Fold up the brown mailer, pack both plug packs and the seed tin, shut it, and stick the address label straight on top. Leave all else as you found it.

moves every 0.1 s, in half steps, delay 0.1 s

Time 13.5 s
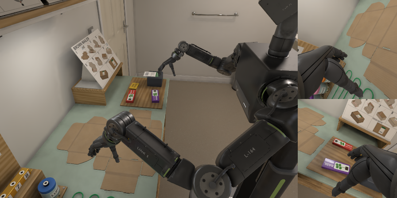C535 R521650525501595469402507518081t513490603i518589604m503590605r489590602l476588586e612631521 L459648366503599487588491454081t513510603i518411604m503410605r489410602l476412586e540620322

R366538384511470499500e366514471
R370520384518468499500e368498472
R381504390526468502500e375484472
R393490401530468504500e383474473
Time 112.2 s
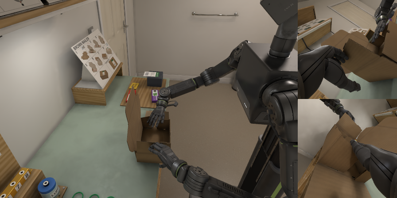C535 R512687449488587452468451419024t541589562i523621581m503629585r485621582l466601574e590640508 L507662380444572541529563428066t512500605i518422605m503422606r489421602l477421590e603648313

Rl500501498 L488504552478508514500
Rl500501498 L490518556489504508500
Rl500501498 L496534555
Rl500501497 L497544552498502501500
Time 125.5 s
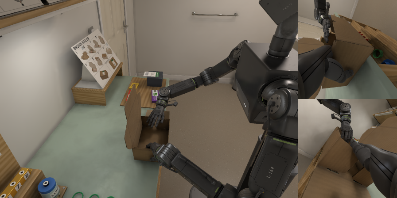C535 R511686449489587452468451419024t541589562i523621581m503629585r485621582l466603572e590640508 L501684394452587510491507401004t513467603i519451604m504450604r489449601l477447591e575648319

L501490497524500498500t503477489
L501490497527500499500
L501492497530500500500i500509497r500504499
L501496497530500502500i500508497
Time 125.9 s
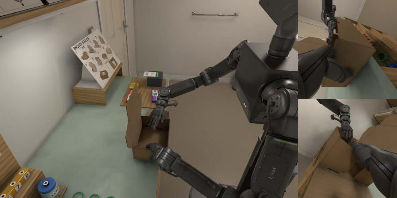C535 R511686449488587452468451419024t541589562i523621581m503629585r485621582l466603572e590640508 L501683394453586520491518402005t512469603i517453604m504450604r489449601l478446591e576648318

Rl501500500 L501504497i500507497
L502508499513498502500t504476489
L500508500l499504499
L502510499
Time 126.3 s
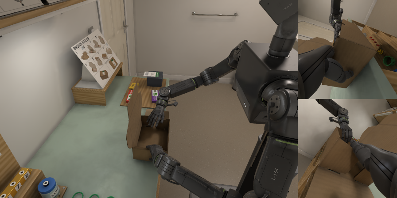C535 R511686449488587452468451419024t541589562i523621581m503629585r485621582l467603571e590640508 L501684394453583530491530405005t512469603i518453604m504450604r489448602l478443592e579648318

Rt500500501 L502514499i499506498
Rl499500500 L502518499r501506498
hold
Lt505476488i500510495m500504498r501504499l500502500
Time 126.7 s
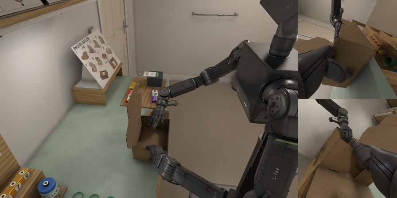C535 R511686449488587452468451419024t541589563i523621581m503629585r485621582l467603571e589640508 L501684394453583530492530405005t511469603i517453604m504450604r489447602l477443591e578648318

hold
Rt501499500
L503516501l499502500
Lt504482492i499507497m500504499r500504499
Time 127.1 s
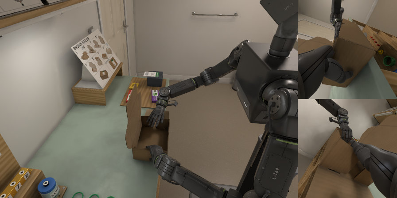C535 R511686449488587452468451419024t541589563i523621581m503629585r485621582l466603571e589640508 L501684394454584530493530405005t511469603i518453604m503450604r490447603l478442592e578648318

Rt501500500 L503518501t501494498i499502499m500501500r500501500l500501500
L503520501t500501500i500499500m500499500r500499500l501500500
Lt500501500i500499500l500499500
Rt499500500 Lt500501500i501498500m500498500r500498500l500498500
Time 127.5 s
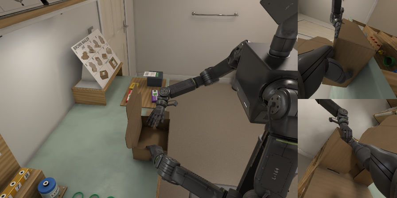C535 R511686449489587452468451419024t541589562i523621581m503629585r485621582l466603571e589640508 L501684394454583530493530405008t510471603i518452604m503449604r490446603l478441592e578648318

Lt501501500i500497500m500497500r500497500l500497500
Lt501505500i500494500m500495500r500495500l500495500
Lt502507501i500493501r500497499
Lt502507501m500497501l499499500
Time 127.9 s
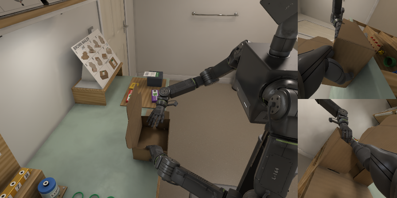C535 R511686449489587452468451419024t540589562i523621581m503629585r485621582l466603571e589640508 L501684394454583531493531405013t511473603i518449604m503446604r490443603l478438592e578648318

Lt501503501i500497501l499502500
Li499498501m500499501l499504500
L504514498498502505500l500504500
L502496499487502505500e499500498
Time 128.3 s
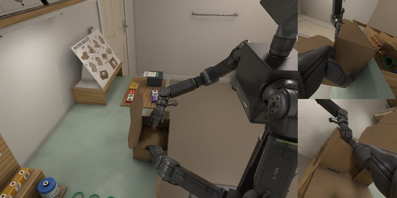C535 R511686449489587452468451419024t540589562i523621581m503629585r485621582l466603571e589640508 L501684394454583531493532405024t512479604i518443605m503443605r490442602l477439592e578648318

L503472501476502506500l500501500
L503450501472498504500
L504434500476492497500
L509428500484486488500
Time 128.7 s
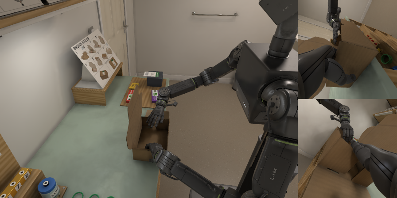C535 R511686449489587452468451419024t540589562i523621581m503629585r485621582l466603571e590640508 L501679394453586520492519402024t512479604i517442606m503443605r490442602l477440592e576647317

L508426498493480479500
Rt501500501 L508426498498478476500
L506432499500478475500
L506452499501484481500
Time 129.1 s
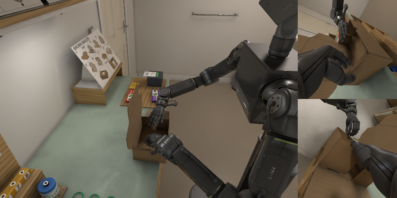C535 R511686449489587452468451419023t540589562i523621581m503629585r485621582l466603571e590640508 L503667393462592511506514401024t512479604i517442606m503443605r490442602l477440592e571645317

Rt500499500
Rt501499501
hold
Rt503499501
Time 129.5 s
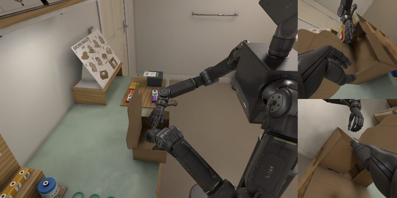C535 R511686449489587452468451419024t542588563i523621581m503629585r485621582l466603571e590640508 L503662393468594510512514402024t512479604i517442606m503443605r490442602l477440592e570645318

R502494499t502499500 Lt500497500i500504500m500503500r500502500l500503500
R503458501t501499500 Lt500495500i500506500m500505500r500504500l500505500
R504418503501504502500 L504498503500498500500i500507500m500505500r500504500l500505500
R511404503503516501500t503500500 L510496518501490490500t500496500i500507500m500505500r500504500l500505500
R520412503504530503500t502500500 L516494534505478479500t500496500i500507500m500505500r500504500l500505500
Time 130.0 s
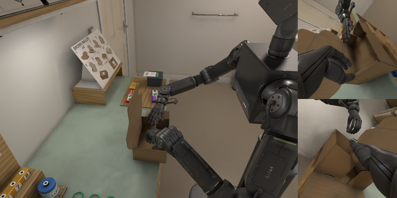C535 R511678449487587453467452419025t543588563i523621581m503629585r485621582l466603571e592636514 L503662394468594510513514402014t512474604i517449606m503447605r490445602l477445592e570645319

R526424502504540503500t502500500 L522492545507472471500t500496500i500507500m500505500r500504500l500505500e483512536
R528428501503544505500t501500500 L524492548507468471500t500496500i500507499m500506500r500504500l500505500e475500525
R527430499503544505500 L522492549506468469500t500496500m500506500r500504500l500505500e466490514
R524426494502542504500t501500499 L522492549506466469500t500496500m500505499r500504500l500505500e461486512
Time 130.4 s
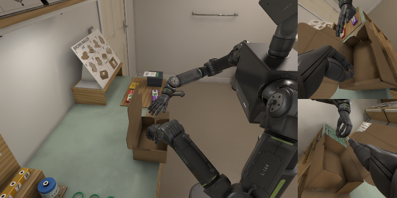C535 R514666450477589459451454426025t546587563i523621581m503629585r485621582l466603571e598629522 L507661400481598509529514405004t512470604i517456606m503453606r490449602l477450592e567647323

R518416488500536504500 L521494548508466468500t500495500r500504500l500504500e461484512
R509406484501530502500t501500500 L519496547509468470500t500495500m500502500r500505500l500503500e464484513
R501394481501522502500 L509508545508472473500t501495498i500503499m500501499r500505500e468490520
R493384479502516499500t499500500 L495524546507476476500t502485494i499509497m500504498e477500533
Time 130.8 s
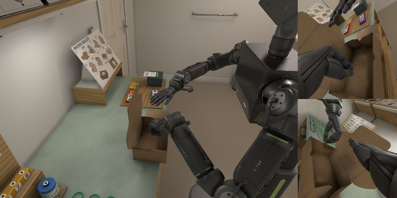C535 R517649449467589468436454439025t548587562i523621581m503629585r485621582l466603571e602624525 L511661410499599511552510415000t512466605i517457605m503458605r490455602l477456592e559644326

R488378477502512499500 L472552540505484484500t501493497i500505498m500502499
R482378476504510498500t497501500 L454578532t501496499i500503499m500501500
R463396470511510496500t495502500 L452598521t501497499
R439420467520512496500t498501500 L464604513
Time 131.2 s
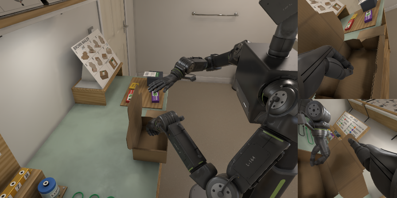C535 R514629445465590472430456444025t546588562i523621581m503629585r485621582l466603571e590624522 L506671418508599514560506421000t512465604i518457606m503459605r490458602l477456592e557645333

R415450465528512494500t501500500 L480592504
R400472463533514493500t503499500e363462436 L490572499
R398492464536514494500e376440445 L498552496
R408508468532512496500e401432456 L501538497
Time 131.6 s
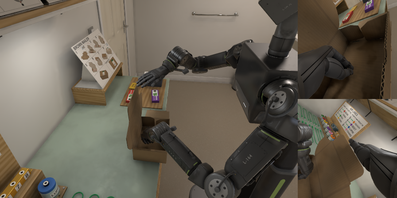C535 R501621441468594487425467443025t546588562i523621581m503629585r485621582l466603571e571622513 L502685419508599514560507421000t512465604i518457606m503459605r490458602l477456592e559647336

R437528480522508499500t501499500e443454474 L502522499
R469544489e482484492 Lt501491497i499506498m500501500
R496546497505502504500t500500501 Lt503479490i498513494m501505498
R515536499502500508500 Lt505469482i498519490m501508496
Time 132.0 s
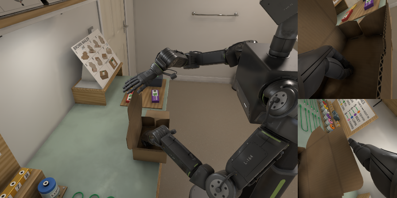C535 R489624437469595504421477443025t547587562i523621581m503629585r485621582l466603571e559614508 L502688419507599515560508421000t512465604i518457606m503459604r490458602l477456592e559648337

R529520498500500513500
R538514495501500515500i500499501 L504516495t504475485i496514493m500506498
R542514493502500517500t500500499 Li497515492
R542516493504500516500i500498502 L504516495499498498500
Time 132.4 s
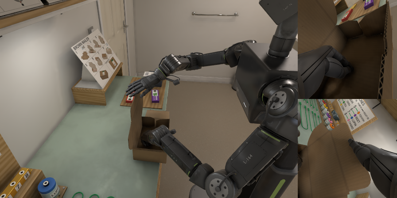C535 R494628436461592504423470443026t547587563i522623579m503629585r485621582l466603571e564618511 L501688419506599514560508421000t511458602i518461604m503461602r490460601l477456592e559648337

R539520492504500516500i500498502 Lt506477485
R538524495504500516500i501498502 Lt506478486
R536532494505500518500
R536536494506500519500i502498501e542540502 Lt504484491i498511494m501503499
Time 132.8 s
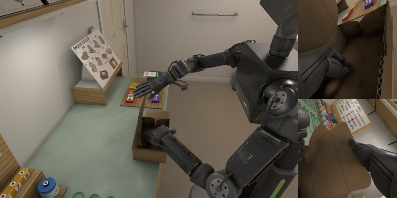C535 R499630436452588505426463443026t547587562i521622580m503629585r485621582l466603571e568621512 L501688419505599514561508421000t511457601i518461604m502462602r490460601l477456592e559648337

R534540495505500518500i502497502e546542500 Lt502492496i499506498m501501501
R529546495506500515500t499501500i503497502 Lt501501500i500501500m501499502
R523554496508500514500i504496503 Lt500505500i501499500m501498502
R515560499508500514500t500500501i504496503 Li501499500m500498502
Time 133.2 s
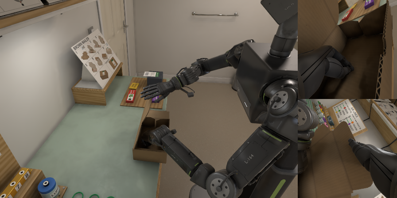C535 R506635434440580506433453443027t547587562i520624577m503629585r485621582l466603571e578629513 L501688419505599514561508421000t512459602i519459605m503461603r490459601l477456592e559648337

R506566499508502514500i505496503 Lt499503500
R502564499508502514500i504497502
R502558499506500511500t501500500i503498501 Lt498502500m499497503
R502554499505500504500i502499499
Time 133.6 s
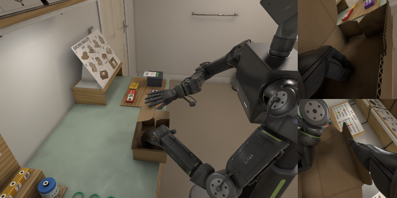C535 R508644434432573508438448442026t547587563i524621581m503629585r485621582l466603571e585635512 L501688419505599514561508421000t512461601i520460605m503462602r490459601l477456592e559648337

R500550500503500496500i502499499 Lt498503500i501498501m499496503
R499544498501500490500i501500497
R499532498t499500500
Ri502500498
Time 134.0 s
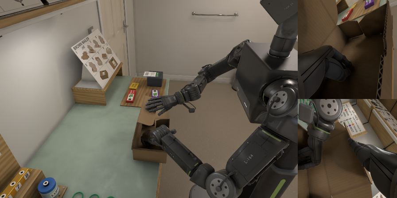C535 R508651435432573508438448441027t548587563i523624578m503629585r485621582l466603571e587636511 L501688419505599514561508421000t512461601i520460605m503462602r490459601l477456592e559648337

Ri502497502
Ri502496504m502497504 Lt497503500i501497501
Ri502496505m503496505r500501500
Ri502496506 Lm499495503
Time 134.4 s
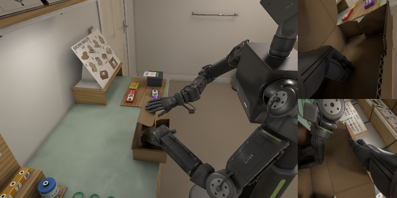C535 R508652434433574507437449442029t547587563i523624574m502632582r485622581l466603571e588637511 L501688419505599514561508421000t512461600i520460605m503462602r490460601l477456592e559648337

Ri502495507m504495506r500500501 Li502497501
Ri502495507m504494507r500499500
R497508499504500495500i501495507m504494507r500501499 Lt497503500
Ri501495507m504493507 Lm498495503
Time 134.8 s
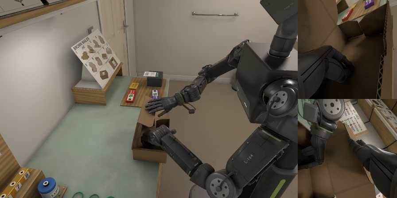C535 R508652434433574507437449442028t547587563i523623576m502631583r485622582l466603571e588637511 L501688419505599514561508421000t512462600i520460605m503462602r490460601l477456592e559648337

Rm504493507r500501498 Li501497501
Rm504493507r500501499 Lm498495504
R499510498i500496504r500499500 Lt497503501
R503504501i500496504m504494507r500499501
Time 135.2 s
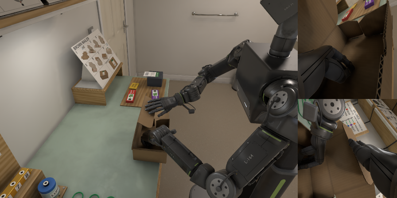C535 R508652434433574508437449441026t547587563i524621580m503629584r485623580l466603571e587637511 L501688419505599514561508421000t512462599i521460605m503462602r490459601l477456592e559648337

R515478507i500497504
R528450514502500495500m504494507
R531442519492498490500i499497504e500460537
R526450522481496485500m500499501
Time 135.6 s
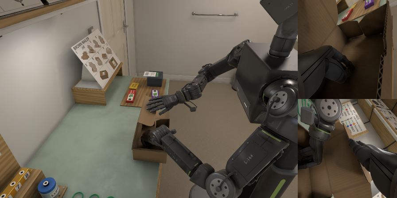C535 R511647436434575507436450441023t547587563i524620582m507625590r485622582l466603571e588633515 L501688419506599514561508421000t512462600i521459605m503463602r490460601l477456592e559648337

R519464522472494481500i499497503m498504496
R516472521467492477500i499499502m497505495
R514476522464490476500i499500500 Li500498501
R512476523462490477500i499499501
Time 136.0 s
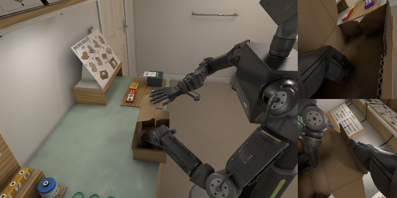C535 R515641439443582492433448448024t547587563i522618584m505628587r485622582l466603571e591624523 L501688419506599514561508421000t512462600i521459605m503463602r490460601l477456592e559648337

R513480525463492479500i500501498
R514484529465494478500i500503497
R518494541473504483500m500500499
R519506556483514489500i501503497
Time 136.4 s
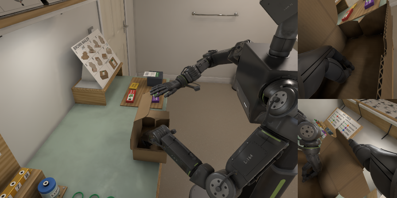C535 R517638444456585471428447456024t547587563i522618585m504629586r485622582l466603571e597615529 L501688419506599514561508421000t512462600i520459605m503463602r490460601l477456592e559648337

R523518567494524494500i501502497
R523528572500530496500i501502497
R524534573503532496500
R521538573501532497500
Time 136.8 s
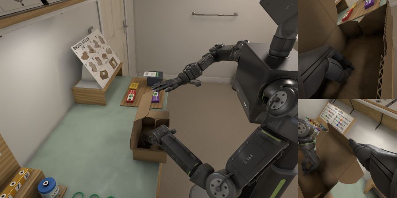C535 R521641456455585473420448470025t547587563i523619583m504629585r485622582l466603571e608609533 L501688419506599514561508421000t512462600i520459605m503463602r490460601l477456592e559648337

R518550566497528495500
R512562560492522490500e528480505
R507574551489518488500e519494501 Lm498494504
R503578546487514489500 Lt498503500i500499500
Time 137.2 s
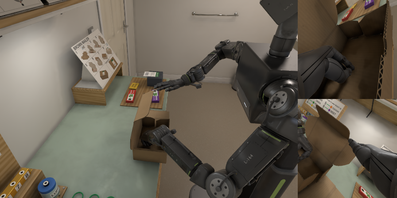C535 R524648467454586477415450483025t547587563i523619583m504629585r485622582l466603571e614606534 L501688419506599514561508421000t512462600i520459605m503463602r490460601l477456592e559648337

R502582542486512487500
R503578539486510487500
R502554529491508491500
hold
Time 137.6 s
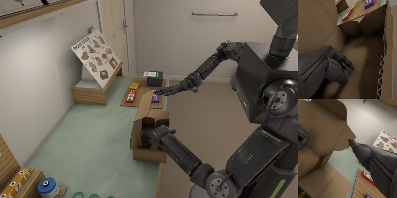C535 R525662475459587473411456494025t547587563i523619583m504629585r485622582l466603571e617608533 L501688419506599514561508421000t512463599i520459605m503463603r490460601l477456592e559648337

hold
hold
R501500497 Lt497502501
Li500501500
Rt509494503i499498502m500498502
